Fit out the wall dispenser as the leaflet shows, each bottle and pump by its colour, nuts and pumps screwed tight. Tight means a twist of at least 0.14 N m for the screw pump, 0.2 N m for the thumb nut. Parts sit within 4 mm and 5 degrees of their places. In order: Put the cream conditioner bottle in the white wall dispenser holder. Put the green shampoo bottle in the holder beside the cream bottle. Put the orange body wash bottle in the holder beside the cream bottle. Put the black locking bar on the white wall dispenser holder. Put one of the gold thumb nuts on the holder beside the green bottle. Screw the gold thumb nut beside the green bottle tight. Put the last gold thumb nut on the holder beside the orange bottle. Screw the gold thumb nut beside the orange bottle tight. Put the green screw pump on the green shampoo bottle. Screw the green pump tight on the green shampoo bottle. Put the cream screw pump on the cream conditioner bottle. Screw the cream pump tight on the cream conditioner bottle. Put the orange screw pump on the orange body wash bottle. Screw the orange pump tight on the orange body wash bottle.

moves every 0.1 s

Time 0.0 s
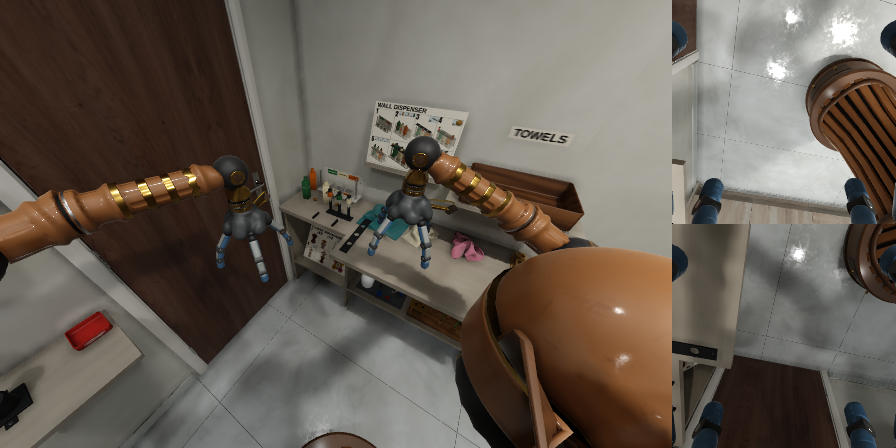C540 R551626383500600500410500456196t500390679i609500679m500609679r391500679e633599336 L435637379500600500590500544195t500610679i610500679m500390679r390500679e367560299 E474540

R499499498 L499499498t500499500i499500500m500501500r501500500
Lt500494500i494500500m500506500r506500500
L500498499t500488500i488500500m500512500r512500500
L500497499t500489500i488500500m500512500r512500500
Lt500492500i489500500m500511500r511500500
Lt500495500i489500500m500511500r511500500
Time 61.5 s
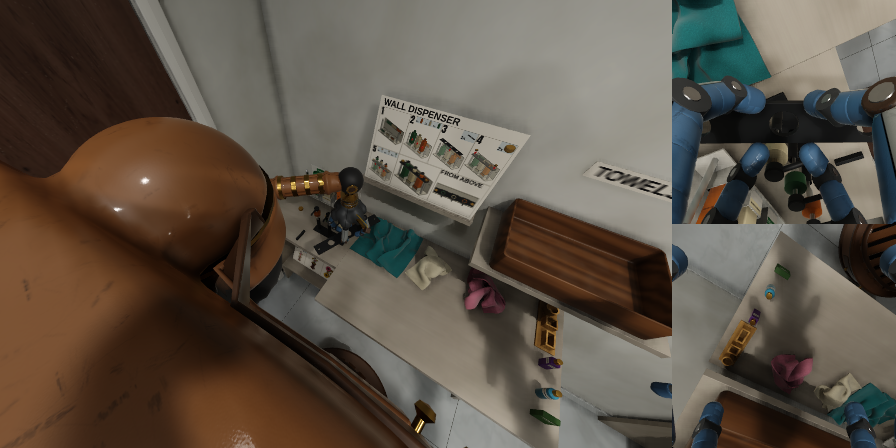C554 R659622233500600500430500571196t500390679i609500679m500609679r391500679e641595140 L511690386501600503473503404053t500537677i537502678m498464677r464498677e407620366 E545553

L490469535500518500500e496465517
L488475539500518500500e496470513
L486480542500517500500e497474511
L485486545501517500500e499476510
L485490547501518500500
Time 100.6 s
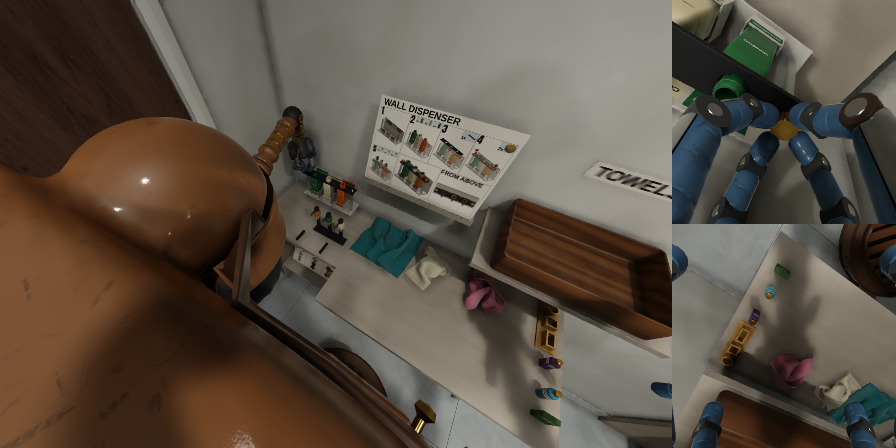C554 R659622233500600500430500571196t500390679i609500679m500609679r391500679e641595140 L461691483507599511424513436020t500520677i519500677m500480678r480500679e428626373 E545553

L499498499504549505500
L499498499505549506500i487500493r518500490
L500498500505548506500e493490503
L500498500505548506500
L500498499504549506500e493487504
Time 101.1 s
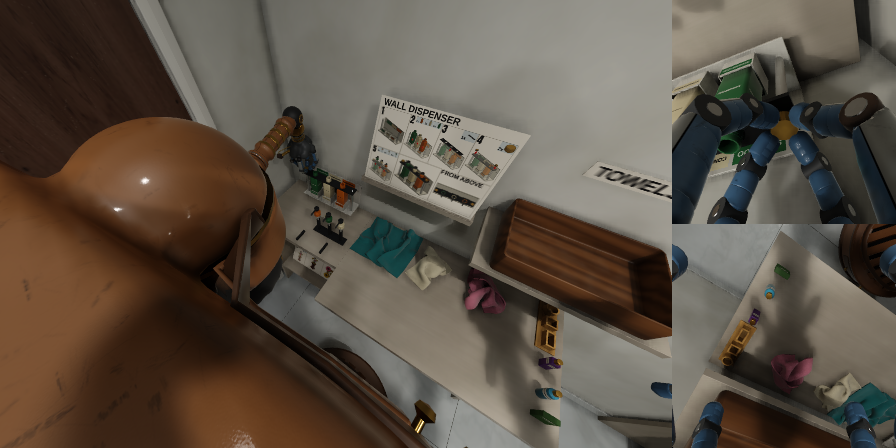C554 R659622233500600500430500571196t500390679i609500679m500609679r391500679e641595140 L461691483507599512403504524020t500520678i519500676m500480678r480501679e424622375 E545553

L499498500504549505500
L499499500505548505500i488499495m499515492e493488503
L500498500505548506500e490481505
L500498500505549506500e486469509
L500499500505551505500e485460511
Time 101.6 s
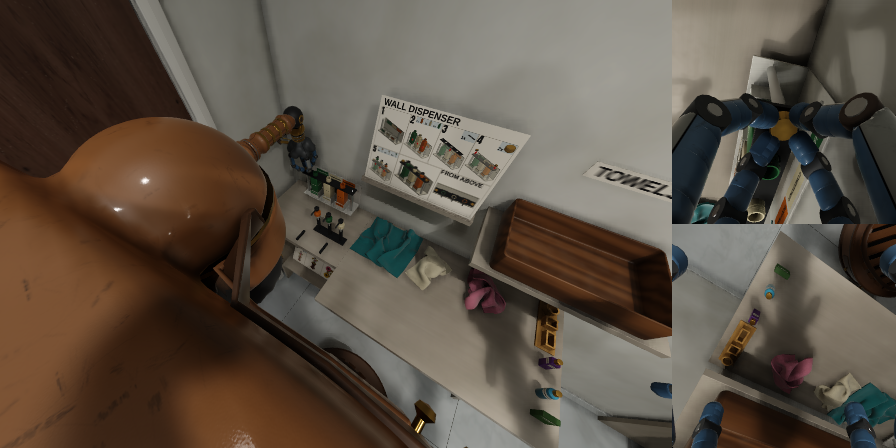C554 R659622233500600500430500571196t500390679i609500679m500609679r391500679e641596140 L461691483507599512463492593020t500520678i520500677m500481678r480500679e418611378 E545553

L500499499504547505500e490463510
L499499499503537504500
L500499500502525502500e500493502
L500499500501512500500
hold
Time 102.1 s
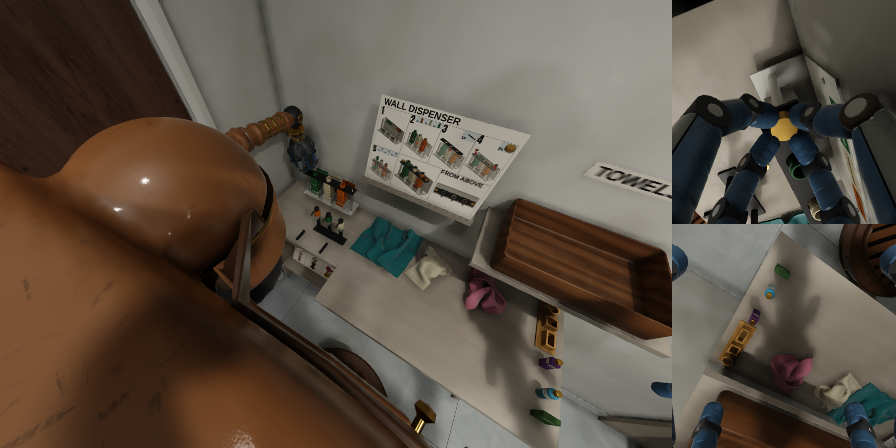C554 R659622233500600500430500571196t500390679i609500679m500609679r391500679e641595140 L461690483508599511513488598020t500520678i520500677m500481677r480501679e415600380 E545553

hold
L500498499502500499500t500492496i489500495m500513494r516499491
L500498499503500498500t500497499i495500498m500505498r507500497
L499497499503499498500t500501500i500500499m500499500r499500500
L499497499503497498500i501500500r499500500
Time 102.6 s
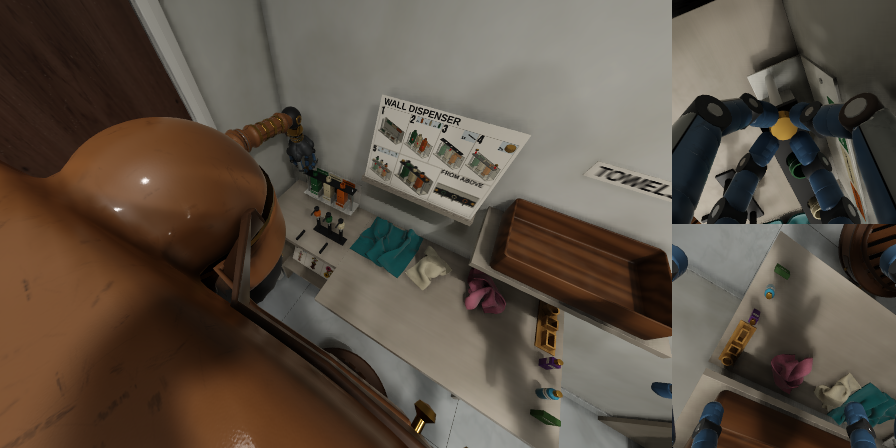C554 R659622233500600500430500571196t500390679i609500679m500609679r391500679e641595140 L461690483509598515513484598022t500521678i521500678m500479678r478500680e413601379 E545553

L500498499501489497500t500502500i502500500m500499500r499500500
L501498499498478496500t500503500i502500500m500499499r498500499
L501499499496464494500t500504500i503500500m500497499r497500499e509522496
L501499499495454492500t500502500e516542490
L500500499495450492500e524549489
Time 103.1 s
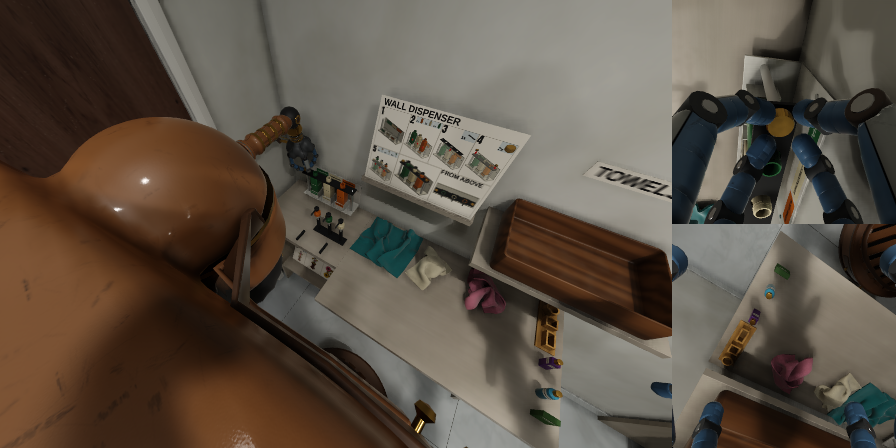C554 R659622233500600500430500571196t500390679i609500679m500609679r391500679e641595140 L461689483511598515452492588029t500524678i524500678m500476677r476500679e414611375 E545553

L499500498495450493500e523538492
L500501497495451493500
L500500498495451493500
L500499498495451493500t500501500i501500500m500499501r498500500
L500499499495451493500t500502501i502500501m500498501
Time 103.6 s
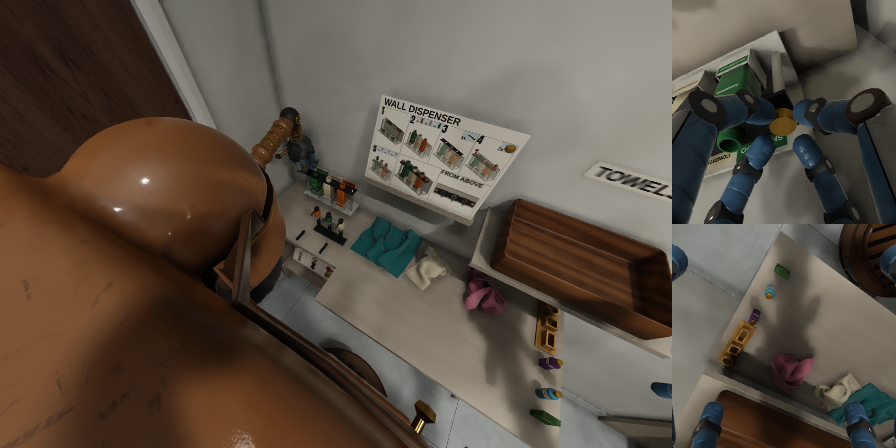C554 R659622233500600500430500571196t500390679i609500679m500609679r391500679e641595140 L461690483511598516401509512030t500525678i525500678m500475678r474500679e422624372 E545553

L500500499494451493500m500498501e510505500
L500499499494452493500t500502501i502500501
L500499499495452493500
L500499498495451492500
L500498499495451492500
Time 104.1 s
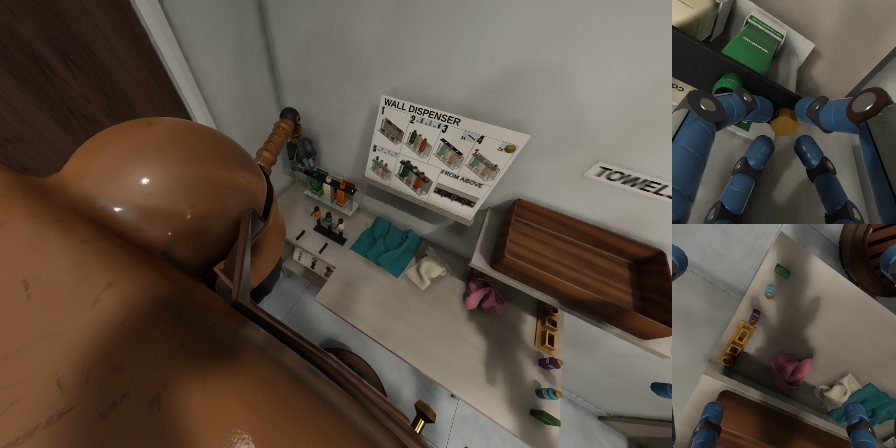C554 R659622233500600500430500571196t500390679i609500679m500609679r391500679e641595140 L461690483511598515435519427034t500527679i527500679m500473678r473500679e427629371 E545553

L500499499495452493500e510505500
L499499499495452493500
L500499499495451493500
L500500499495451493500
L500499499495452492500e511505500
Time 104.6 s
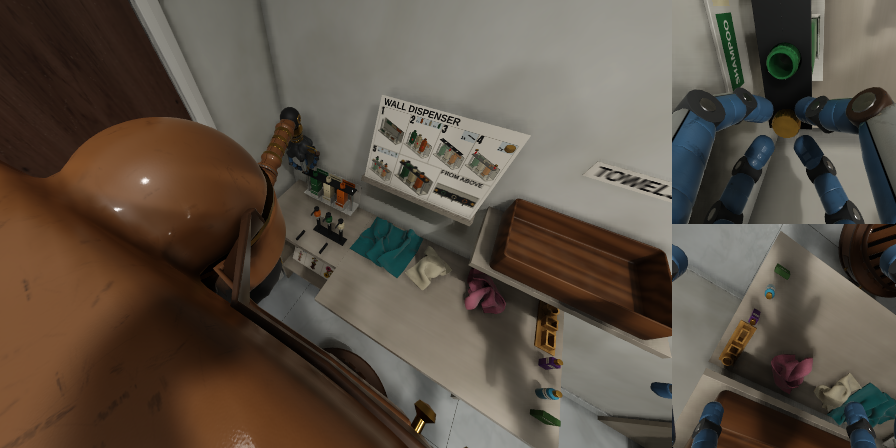C554 R659622233500600500430500571196t500390679i609500679m500609679r391500679e641595140 L461690483510598515523513404034t500527679i527500679m500473678r473500679e433633370 E545553

L500499498496455493500
L499498499497463495500e504501501
L500499499497473496500
L499500499497482497500
L500500499498489498500
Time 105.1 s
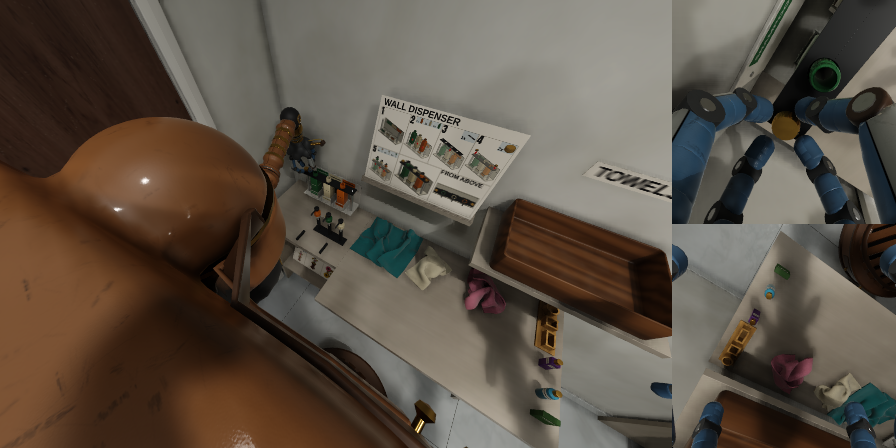C554 R659622233500600500430500571196t500390679i609500679m500609679r391500679e641596140 L461690483510598515572503430034t500527679i527500679m500473678r473500679e436635370 E545553

L499499499500495500500
hold
L500499498500500500500
L500499499
hold
Lt500496500i496500500m500503500r504500500
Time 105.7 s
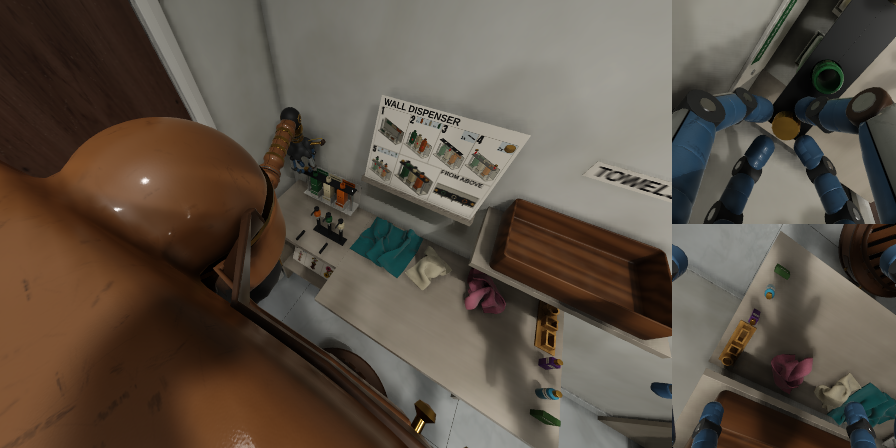C554 R659622233500600500430500571196t500390679i609500679m500609679r391500679e641596140 L461690483510598515573503432034t500527679i527500679m500473678r473500679e436635370 E545553

L500499499499500501500t500495500i495500500m500504500r505500500
L500499499498500501500t500495500i495500500
L500499499498500501500t500495500i494500500m500504500r505500500
L500499499499502501500t500498500m500504501r505500500
L500500499500509502500t500500499m500504501r500499500
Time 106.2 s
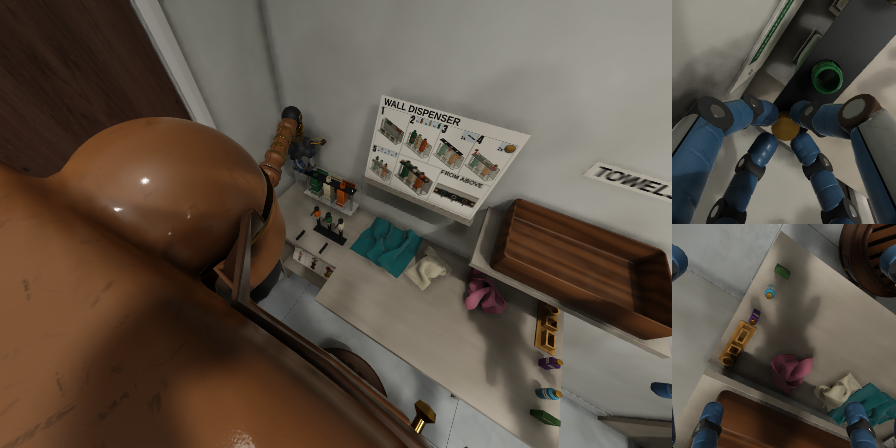C554 R659622233500600500430500571196t500390679i609500679m500609679r391500679e641596140 L461690483508599512573502431024t500521680i520500680m500478679r478500680e437633372 E545553

L499501499502519503500t500495497i494500496m500504497r506500496
L499501499503533504500t500490495i488500493m500510493r513500492
L499500499503544505500t500486493i482501489m500516489r519499489e491491503
L499499499504548506500t500488494m500516491r518499490
L499499499504549506500i483502491m500515492
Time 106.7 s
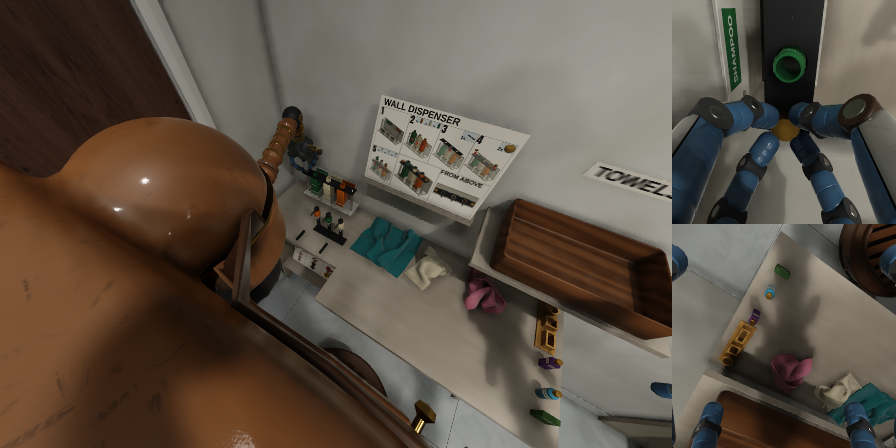C554 R659622233500600500430500571196t500390679i609500679m500609679r391500679e641596140 L461691483508599512515511402020t500520678i519499678m500480678r479501678e433630372 E545553

L499499500504549506500i484502491
L499499500504549506500e491489504
L499499500504549506500
L498499500504548505500
L498499501505548505500
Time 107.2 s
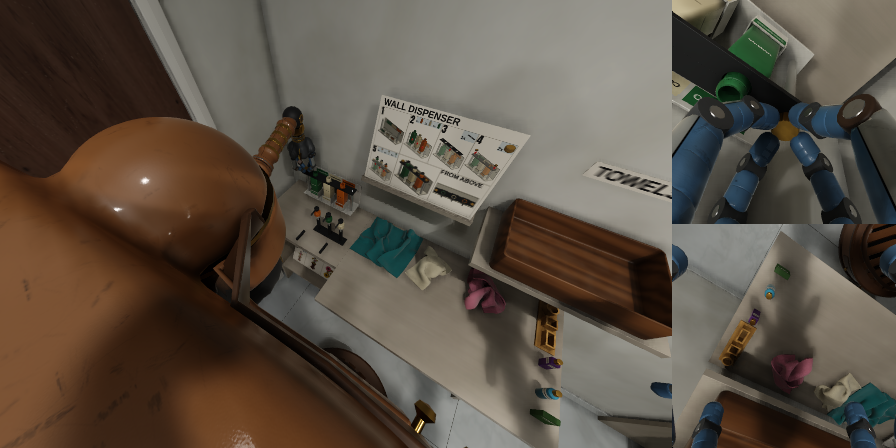C554 R659622233500600500430500571196t500390679i609500679m500609679r391500679e641596140 L461691482508599511428513431020t500519678i518499678m500480678r478501679e428626374 E545553

L499499501505549506500
L499499501505549506500e493489504
L499499501505549506500i485503492r519499489
L499499501505548506500
L500499501504548505500e493487505
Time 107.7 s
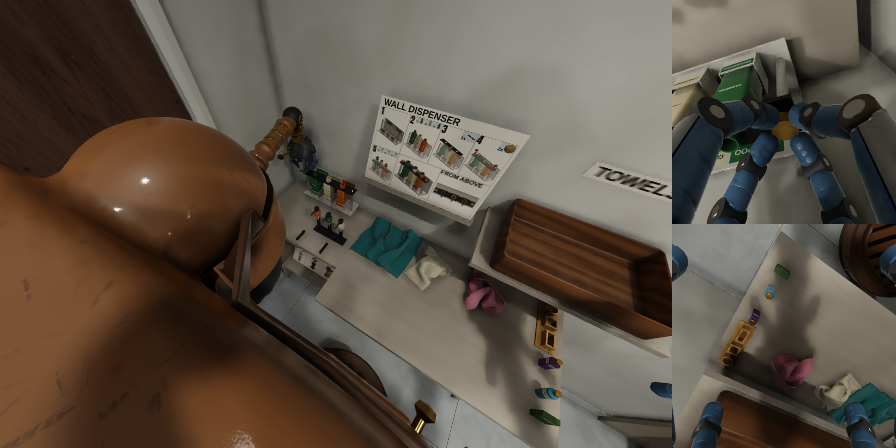C554 R659622233500600500430500571196t500390679i609500679m500609679r391500679e641596140 L461691483508599512402505519020t500520678i518499677m500480678r479501679e424622375 E545553

L500499501504549505500
L500499501505549506500e493487504
L501499501505549506500e490479505
L501499500505549505500e486467509
L501499500505550505500e485458511
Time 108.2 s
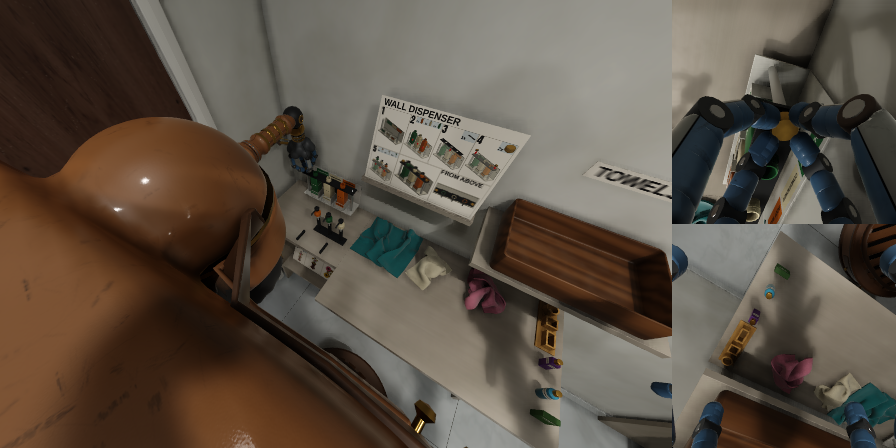C554 R659622233500600500430500571196t500390679i609500679m500609679r391500679e641596140 L461691483507599511457493590020t500520679i518500677m501481677r479501678e418610378 E545553

L501499500504545505500i486503493m498514493r519498490e492465510
L501499500503536503500
L501499500502523501500
L501499500502510500500
L501499499501502500500
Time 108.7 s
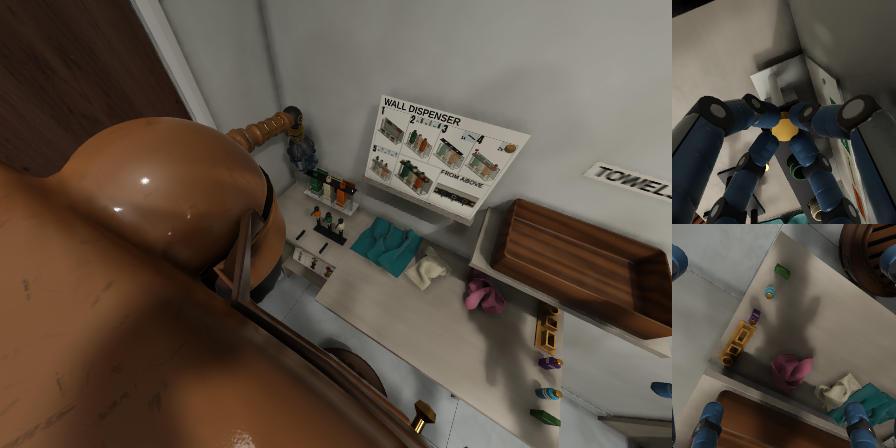C554 R659622233500600500430500571196t500390679i609500679m500609679r391500679e641595140 L460691483508599512513488598020t500520679i519501678m501481677r479500678e415601380 E545553

Li485501493m497514493r519500490
hold
L501499499501500499500t500494497i492501496m498507497r510500495
L501498499502500498500t500501500i500500499m500501500r500499500e497498499
L500498499503499498500i501500500m500499500r499500500
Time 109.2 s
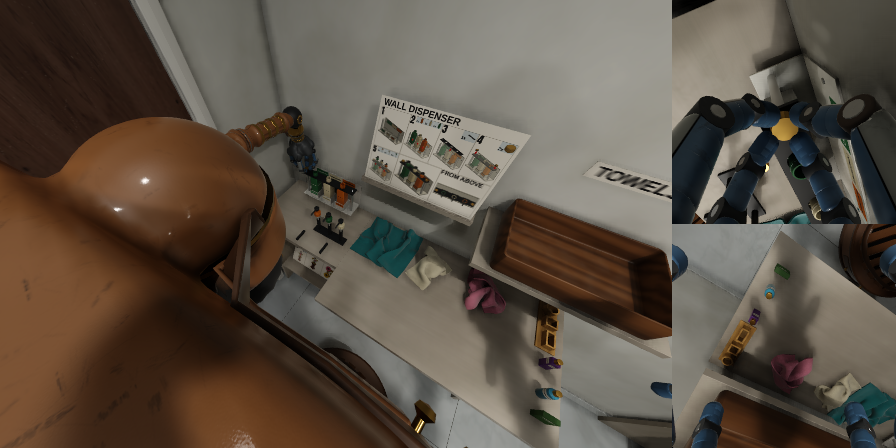C554 R659622233500600500430500571196t500390679i609500679m500609679r391500679e641596140 L461690483509599512513486598021t500521679i520501678m501480677r478500679e414601379 E545553

L500497499503499498500t500501500i501500500m500498500r498500500
L500498499502494498500t500502499i502500499m500498499r498500499
L500498499499484497500t500503500i502500500m499498500r497500500
L501498499497471495500t500505500i505500500m499495500r496500500e506515498
L501498499496458493500m499495501e511534492
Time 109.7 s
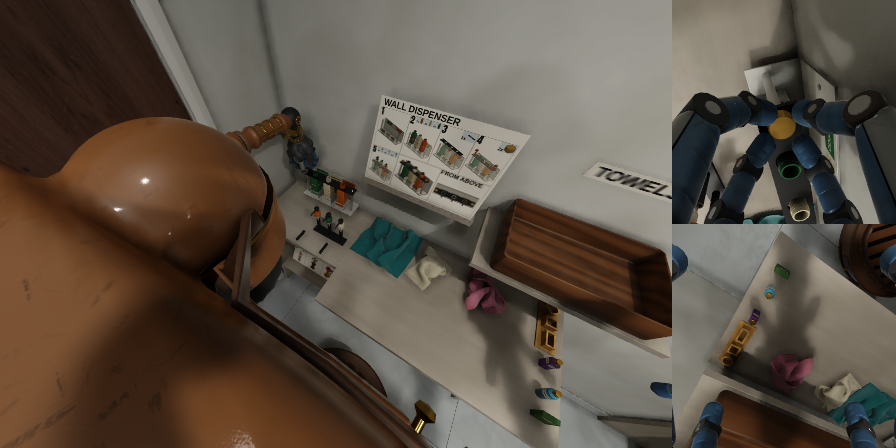C554 R659622233500600500430500571196t500390679i609500679m500609679r391500679e641596140 L461690483510598515488486598029t500525679i523501678m501476678r475500679e412604377 E545553

L500499498495451492500i504499500m499496501e519546489
L499500498495450492500m499499501e524545490
L499501498495451493500
L500501499495451494500
L500499499495451493500
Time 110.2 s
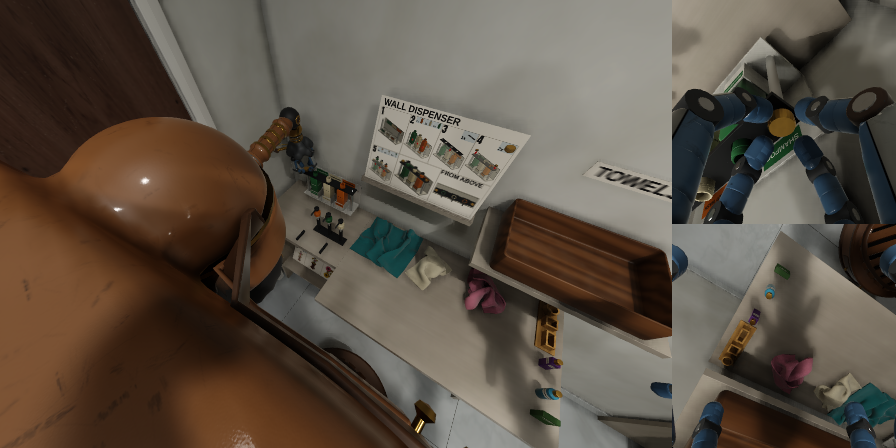C554 R659622233500600500430500571196t500390679i609500679m500609679r391500679e641595140 L460690483510598516412502548034t500527679i527500678m500473679r473500679e420622372 E545553

L501499498495451493500
L500499499495452493500
L500499499495452492500
L500499499495451492500e509506500
L500499498495451493500
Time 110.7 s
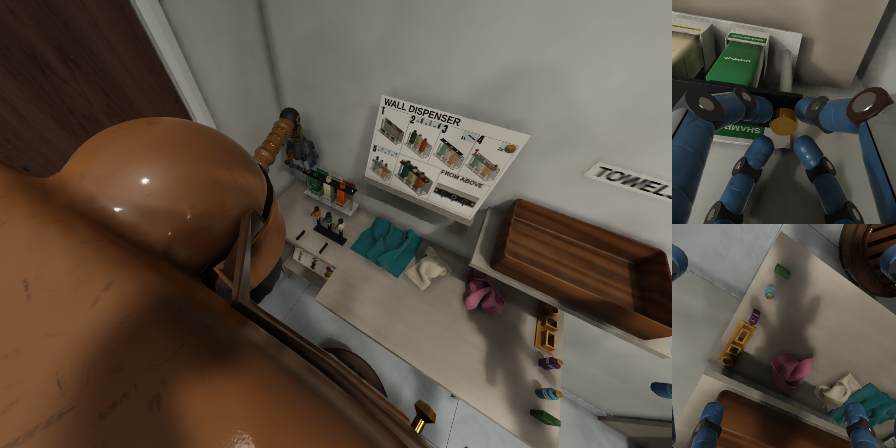C554 R659622233500600500430500571196t500390679i609500679m500609679r391500679e641595140 L461690483511598516411516457034t500527679i527500678m500473679r473500679e425628371 E545553

L499498499495452493500
L500499499495452492500
L500499499495451492500
L500499499495451492500e510505500
L500499499495452493500
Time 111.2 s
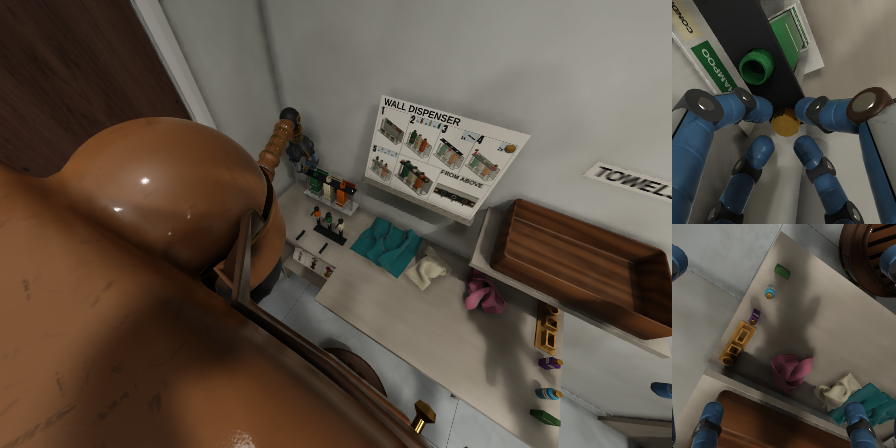C554 R659622233500600500430500571196t500390679i609500679m500609679r391500679e641596140 L461690483511598516486517403034t500527679i527500678m500473679r473500679e431632370 E545553

L499499499495452493500
L500500498495452492500
L500499498496458493500
L500498499497468495500e507502501
L500500499497478497500
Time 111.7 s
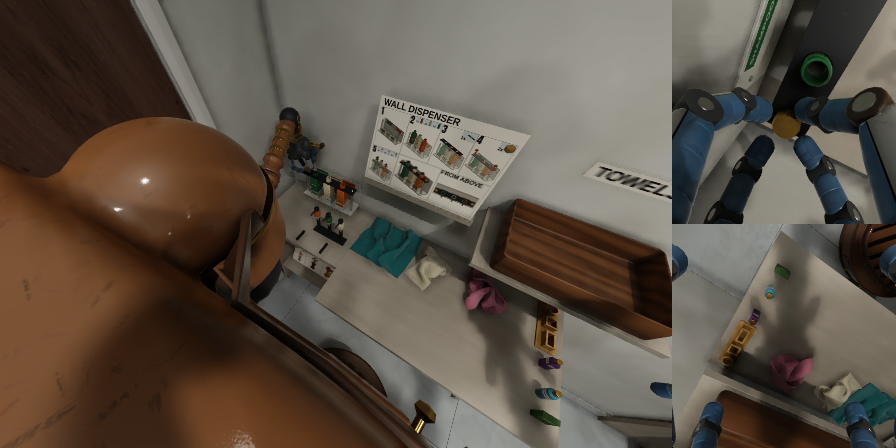C554 R659622233500600500430500571196t500390679i609500679m500609679r391500679e641596140 L461690483511598516563505423034t500527679i527500678m500473679r473500679e436636370 E545553

L499501499498485499500
L500500499499492500500
hold
L500499499500500500500
Li501500501
Lt500499500m500501500r501500500
Lt500496500i496500500m500504500r505500500
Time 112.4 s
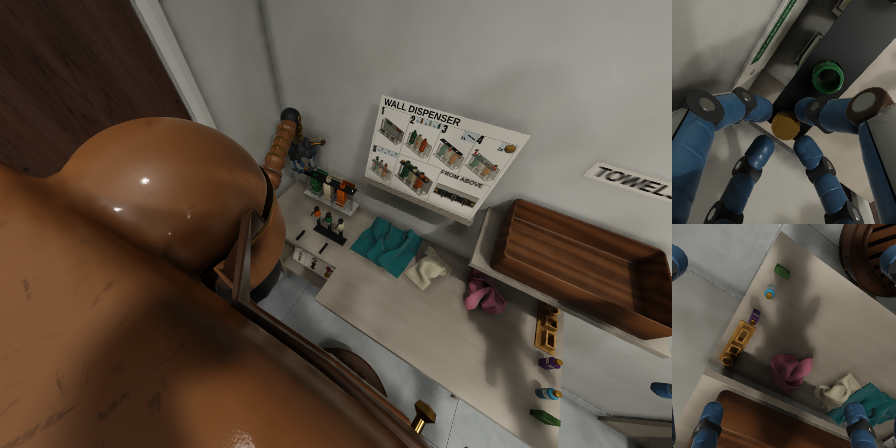C554 R659622233500600500430500571196t500390679i609500679m500609679r391500679e641596140 L461691483510598515574503432033t500526679i527500679m500474679r473500679e438636370 E545553

L500499499499500501500t500496500i495500500
L500499499498500501500t500496500i495500500m500505500r505500500
L500499499498500501500t500496500i495500500m500505500r505500500
L499499499499505502500t500496500i495500500m500505500r500501500
L499500499500513502500t500498498i496500497m500504497r505500497
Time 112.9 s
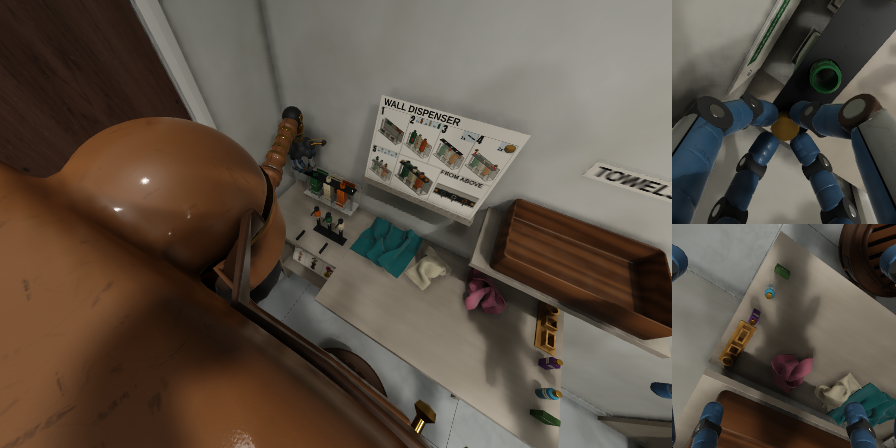C554 R659622233500600500430500571196t500390679i609500679m500609679r391500679e641596140 L461691483508599512569503428023t500521679i521500679m500479680r477500680e438634372 E545553

L499500499502527503500t500495496i492500495m500508495r510500494
L499500499504540505500t500492495i488501493m501512492r515499492e491494503
L499499499504547506500t500491495i487501493m501513493r515499492
L499499499504549506500t500490495i486501492m501514492r516498491
L499499499504549505500
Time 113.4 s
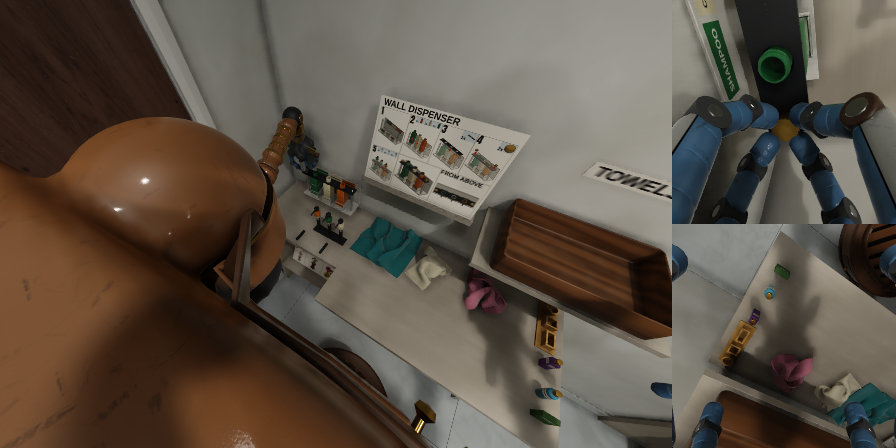C554 R659622233500600500430500571196t500390679i609500679m500609679r391500679e641596140 L461691483508599512495512401020t500520677i519499677m499480677r480501678e434631372 E545553

L499498499504548505500e491490504
L499498500504548506500i487502492
L499498500504549506500
L499498500504549506500
L499498500505548506500i487503493m502514492r516498491e491490504
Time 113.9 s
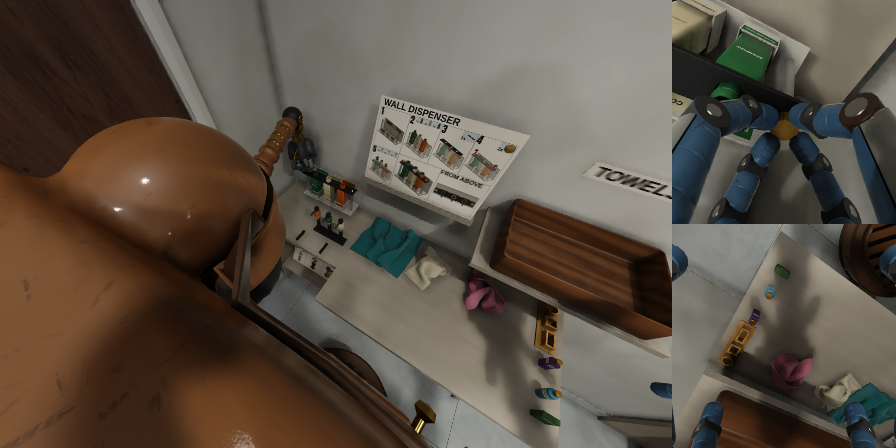C554 R659622233500600500430500571196t500390679i609500679m500609679r391500679e641596140 L461691483508599511417513446020t500520677i519499676m499480677r480500678e429627373 E545553

L499498500505548506500
L499498500504549506500
L499498500504549505500
L500498500505549505500
L500498500505549506500e492488504
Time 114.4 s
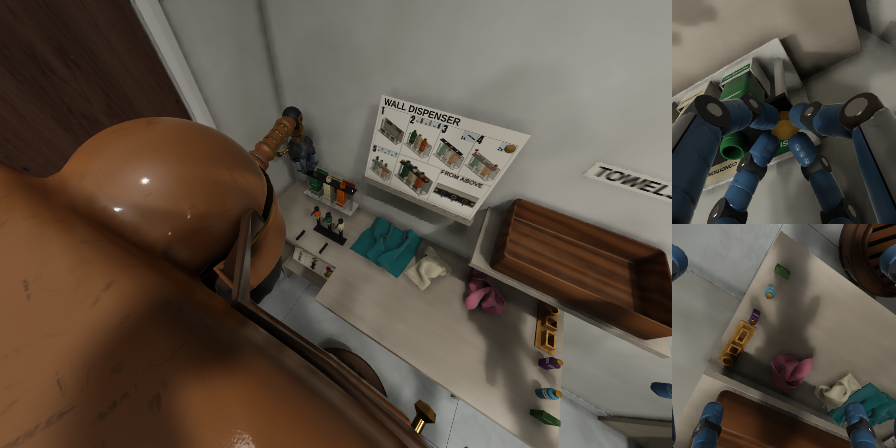C554 R659622233500600500430500571196t500390679i609500679m500609679r391500679e641595140 L461691483508599511407503537020t500520678i519500676m500481677r480500678e425622374 E545553

L500498500505548506500i488503495e491485505
L500498500505548505500e489480507
L500498500504549505500e485467509
L500499500504550506500e485458511
L500499500505549506500t500490494i486502493m501513493r514499493e489458512
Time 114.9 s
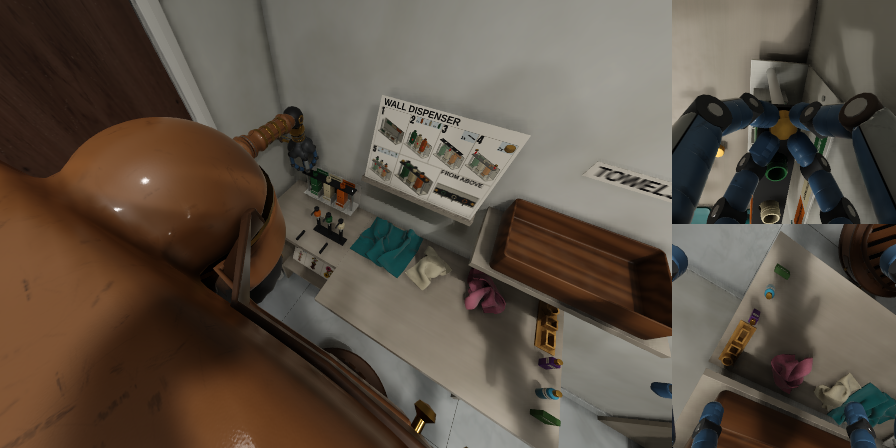C554 R659622233500600500430500571196t500390679i609500679m500609679r391500679e641596140 L461691483507599512476490597020t500520678i520500678m500481677r481499677e417607378 E545553

L499499500504540504500e495473508
L499499500502529502500
L499500500501516501500
hold
hold
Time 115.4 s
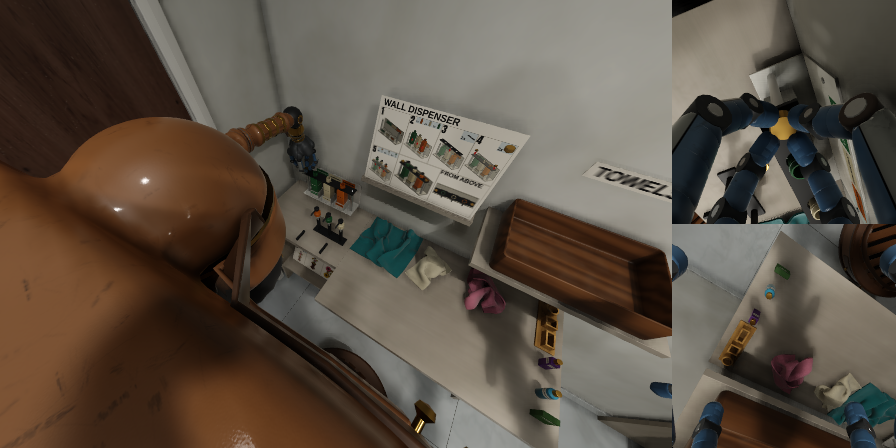C554 R659623233500600500430500571196t500390679i609500679m500609679r391500679e641596140 L461691483508599512513487598018t500518676i520500678m500481677r481499677e415600380 E545553

L499499500501500499500t500494497i489501494m500511494r511500494
L499498499502500499500t500498499i496500498m500504498r504500498
L499498499503499498500t500501500i501500500m500499500r499500500
L499497499503497498500t500502500i501500500m500499500r499500500
L500497499501489497500t500503500i502500500m500498500r499500500
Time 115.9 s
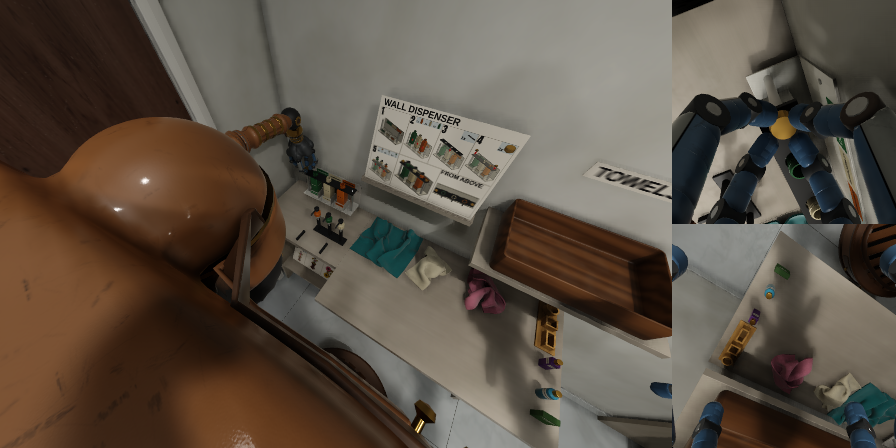C554 R659622233500600500430500571196t500390679i609500679m500609679r391500679e641596140 L461690483510598516509484598022t500520676i521500678m500478678r479499678e412601378 E545553

L500498499498478496500t500503500i503500500m501498499r498500499
L501499500496464494500e509521497
L502499500495454493500r498500500e517540492
L501500498495451492500e522548489
L499500498495450493500t500501501i502500500m500499501r497500501e521537491
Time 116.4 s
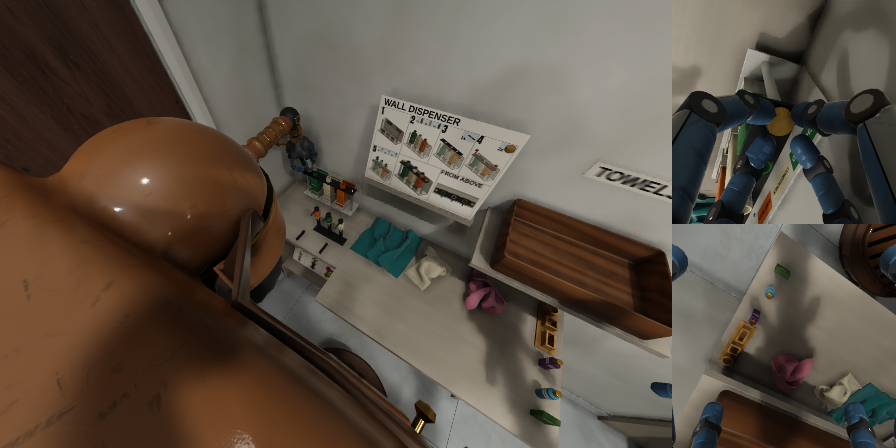C554 R659622233500600500430500571196t500390679i609500679m500609679r391500679e641595140 L461690483511598515437495577026t500522676i524500678m501477677r477499678e417616374 E545553

L499500498495451493500
L500499498495451493500t500503501m499498501
L500499499495451493500t500503501i502500501m499498501r498501501
L501499499495452493500t500503501m499498501
L501499499495452493500m500498501
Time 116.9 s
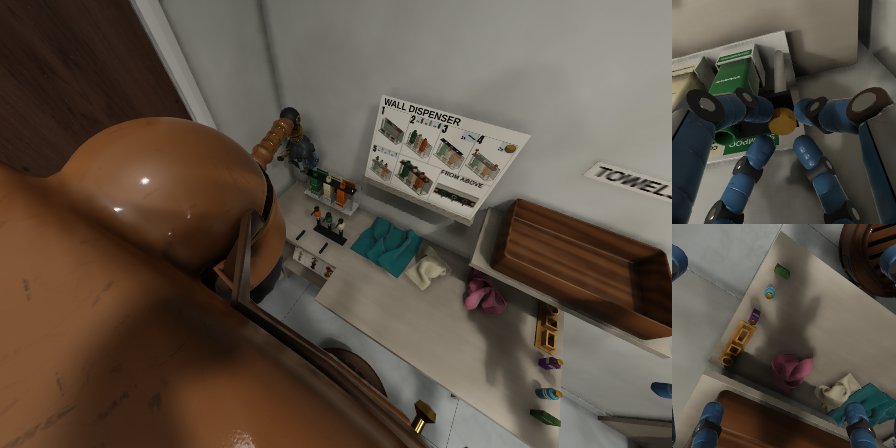C554 R659622233500600500430500571196t500390679i609500679m500609679r391500679e641595140 L461690483510598516401512494032t500526678i527500679m500474678r474500679e423625372 E545553

L500499498495452493500r499500500e509506500
L500499498496458493500
L499499499497468495500
L500500499497477497500
L500500499497484499500
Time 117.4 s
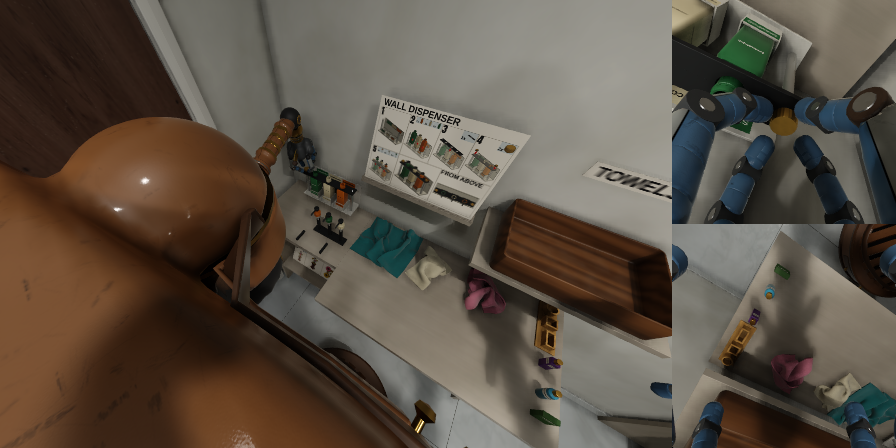C554 R659622233500600500430500571196t500390679i609500679m500609679r391500679e641596140 L461690483510598515426517435033t500527678i527500679m500473679r473500679e426628371 E545553

L501500499498491499500
hold
hold
hold
L499499499499500501500t500496500i495500500m500505500r505500500
hold
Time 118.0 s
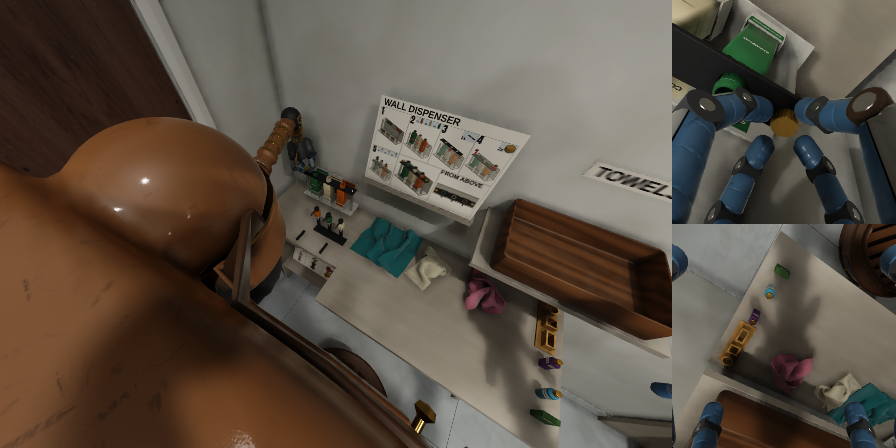C554 R659622233500600500430500571196t500390679i609500679m500609679r391500679e641596140 L461690483509599514429516431032t500526678i526500679m500474679r474500679e428628372 E545553

L500499499499500501500t500496500i495500500m500505500r505500500
L500499499499502501500t500496501i495500500m500505500r505500500
L500499499500508502500t500496501r504500500
L500500499501517502500t500499499i496500498m500503498r503500498
L500500499502530503500t500496496i491500495m500507495r507500495
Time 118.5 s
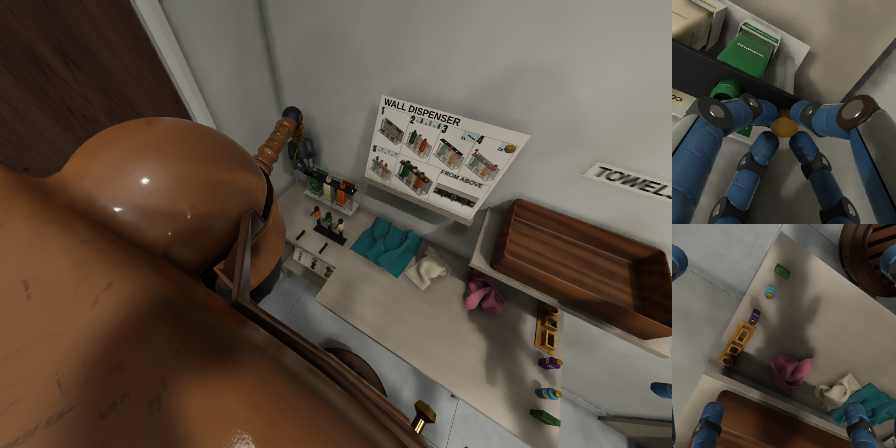C554 R659622233500600500430500571196t500390679i609500679m500609679r391500679e641596140 L461691483508599512420514441022t500521680i521500680m500480679r479500679e428626373 E545553

L499500499503541505500t500492494i487501492m500512492r512500492e494490504
L499500499504546506500t500490494i485501491m501514492r515499491
L499499499504547506500t500490495i485501492m501514493r516499492
L499498499504548505500t500490495i485501492r515499492
L499499500504548505500e494489504
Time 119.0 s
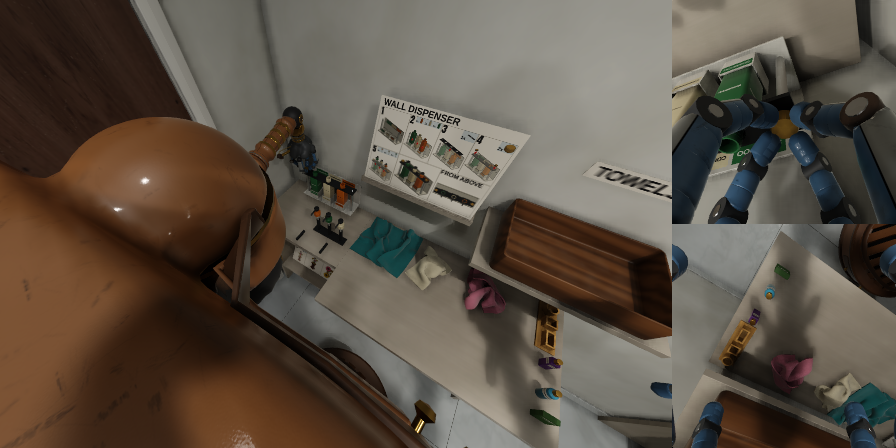C554 R659622233500600500430500571196t500390679i609500679m500609679r391500679e641596140 L461691483508599511403505523020t500521678i520500678m499482677r480501678e424622375 E545553

L499499500505547506500
L499499500505545506500i485502492
L499499500503537504500
L499499500502527503500
L499499500502514502500t500489494i485504492m504513493r515497492
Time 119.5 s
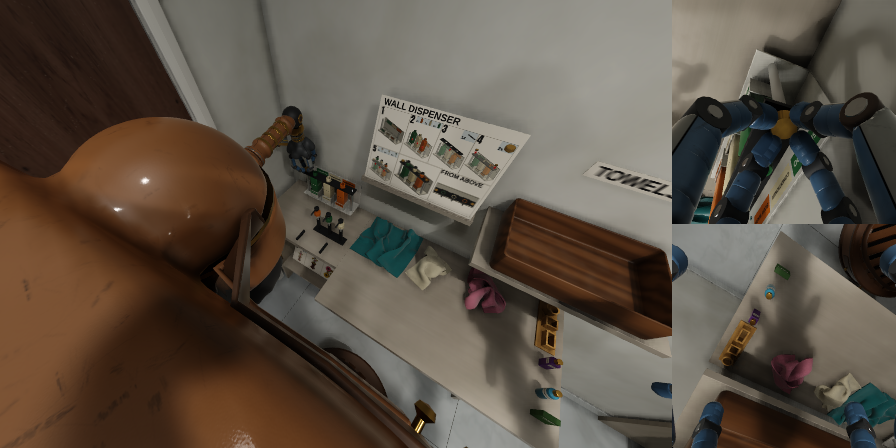C554 R659622233500600500430500571196t500390679i609500679m500609679r391500679e641595140 L461691483508599511445495583020t500521678i519498678m498481677r481502678e422618376 E545553

hold
L499499500501501500500
hold
Li485506492m506514493r515496492
Lt500492496i488504494m504510495r511497494
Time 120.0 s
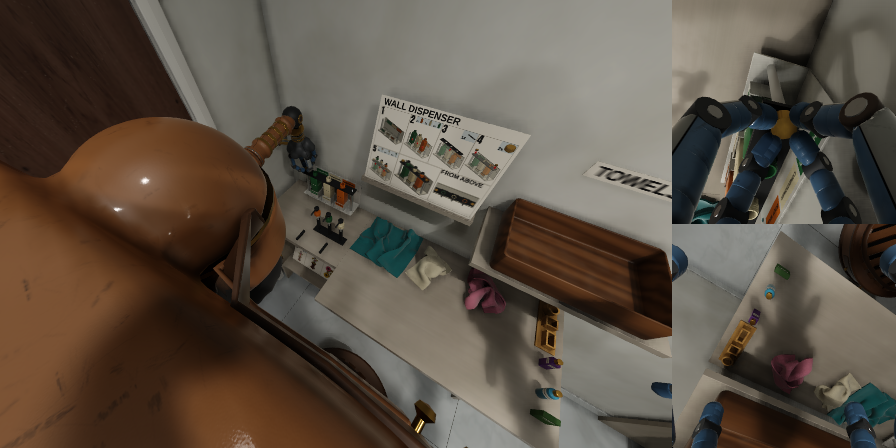C554 R659622233500600500430500571196t500390679i609500679m500609679r391500679e641595140 L461691483508599512448494585020t500521678i520498678m498481677r481502678e421618375 E545553

Lt500497498i496502498m501504498r504499498
Lt500501500i501500500m499500500r499500500
Lm500499500r499500500
Lt500502500i501500500m500499500r498500500
Lt500503500i502501500m500498500r498500500
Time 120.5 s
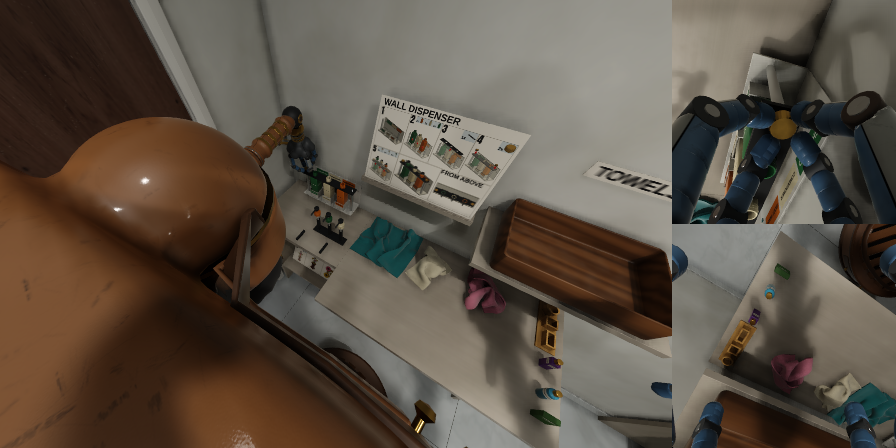C554 R659622233500600500430500571196t500390679i609500679m500609679r391500679e641595140 L461690483508599512448494585024t500523678i522497678m497478678r479502678e421618375 E545553

Lt500503500i503501500m500497500r497500500
Li503501499m501497499
hold
Lt500501500i502500500m501498500r498500500
Li502501501m501498501r498499500
L500500499497500502500t500502501m501498501r497499501
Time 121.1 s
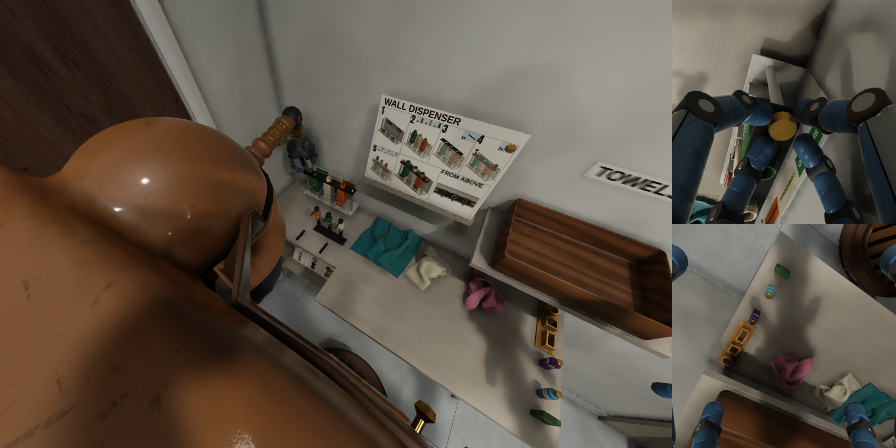C554 R659622233500600500430500571196t500390679i609500679m500609679r391500679e641595140 L461691483508599512448494585031t500526678i526498678m499475678r475501678e421618375 E545553

L501500500495500503500i501501501m501498501
L502499500i501501501
hold
Lr499500500
hold
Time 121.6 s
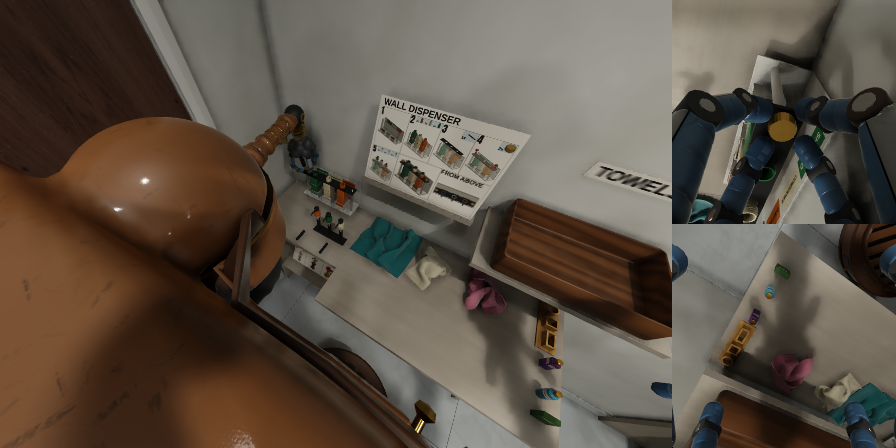C554 R659622233500600500430500571196t500390679i609500679m500609679r391500679e641595140 L461691483505600508448496586034t500527679i527500679m499473678r473500679e424615378 E545553

Lt500497500i497500500m501502500r503500500
L500499499499500501500t500492500i494500500m501507500r508500500
Lt500495500m500510500r510500500
L501499499499500501500t500495500i494500500m500505500r505500500
Lt500498499i496500498m500503498r503500498
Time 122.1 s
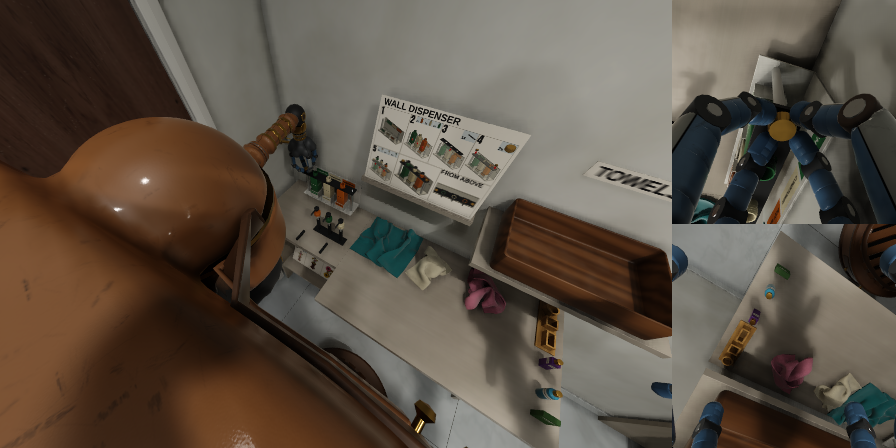C554 R659622233500600500430500571196t500390679i609500679m500609679r391500679e641595140 L461691483504600506448497586023t500521679i523500680m500478680r480500680e426615379 E545553

L499499499500506500500t500492495i487500493m500511493r511500493
L499499499501513501500t500486492i480500488m500519489r519500489
L499498499501516501500t500489494i482500490m500517491r516499491e500494502
L499498498501516501500m501517491r516498491
L499498498501514501500i483502490m503517490
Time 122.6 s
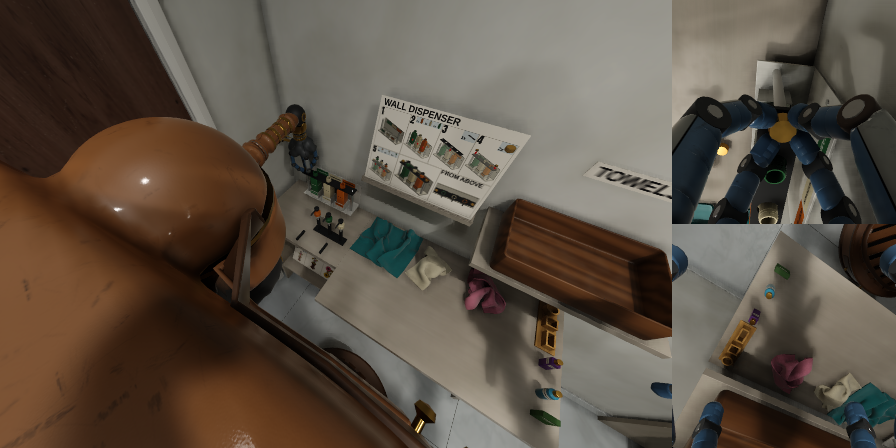C554 R659622233500600500430500571196t500390679i609500679m500609679r391500679e641596140 L461692483504600506468496595020t500519678i520498678m498479678r481502678e425613379 E545553

L500498499501512500500t500489494i482503490m504518490r518496490
L500498499501510500500t500487493i482504489m505519489r520495488
L500498499501509501500t500486492i479505487m505521487r522495486
L500498499500509501500t500485492i478506487m506522487r523494486
L500497499500510501500
